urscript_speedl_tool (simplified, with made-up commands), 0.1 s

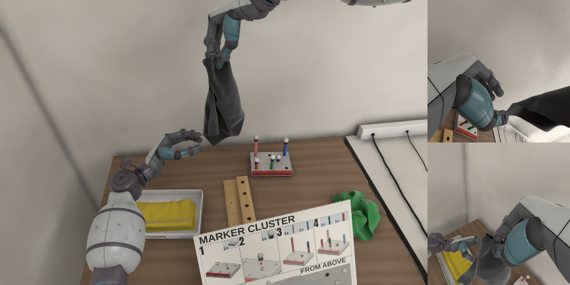R -13 350 691, -28 94 -19, -55 0 83, 0, tips 22 51 150, 29 70 154, 6 69 153. L -99 642 724, 99 -11 7, 7 0 -100, 31, tips 22 -33 153, 30 -84 154, 6 -85 154. Base. Camera 931, -4 66 75, 100 6 0

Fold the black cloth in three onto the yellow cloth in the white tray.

right: speedl(in_tool([0.000, 0.000, 0.000, 0.00, 0.00, 0.00]), a=5)
right: rq_move(255)
right: set_thumb([0.000, 0.000, 0.000])
right: set_index([0.000, 0.000, 0.000])
right: set_middle([0.000, 0.000, 0.000])
left: speedl(in_tool([0.006, 0.000, 0.006, 0.07, 0.11, -0.01]), a=5)
left: rq_move(184)
left: set_thumb([0.000, 0.000, 0.000])
left: set_index([0.000, 0.000, 0.000])
left: set_middle([0.000, 0.000, 0.000])
set_base([0.000, 0.000, 0.00])
